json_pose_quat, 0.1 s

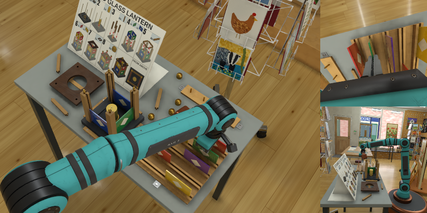R 657 -202 75, 0 0 -100, -100 2 0, 3. Camera 78 -397 1172, 46 32 -83, 62 -78 4
{"arm": {"position": [0.657, -0.202, 0.075], "rotation": [0.001, 0.701, -0.713, -0.002], "gripper": 0.003}}

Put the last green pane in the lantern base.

{"arm": {"position": [0.657, -0.201, 0.109], "rotation": [0.001, 0.690, -0.724, -0.002], "gripper": 0.000}}
